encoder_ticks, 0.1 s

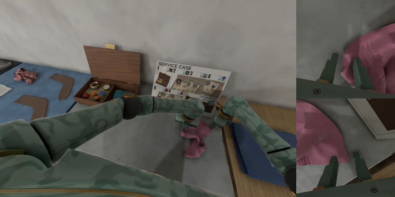R joints 40 36 -41 82 86 -112 2, 478 -298 23, -5 2 -100, 87 -48 -5, 30. L joints 65 -14 -91 55 89 -92 93, 423 -121 25, 0 -2 -100, -9 -100 2, 31. Torso joints 360. Base. Head 14 52. Camera 132 19 610, 60 16 -78, 25 -97 0
2498,2458,1578,2980,3028,769,2073,30,2786,1894,1010,2671,3065,1002,3112,31,360,0,0,2048,2213,2634

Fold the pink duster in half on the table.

2490,2449,1578,2960,3002,796,2044,30,2771,1889,1005,2648,3041,1029,3091,31,360,0,0,2048,2213,2633
